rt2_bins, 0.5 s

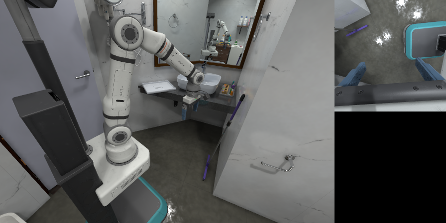R 440 -150 969, 0 0 -100, -100 1 0, 110. Base. Camera -162 -489 1434, 63 54 -56, 66 -75 3

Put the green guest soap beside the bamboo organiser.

0 128 129 128 128 128 128 0 192 128 131
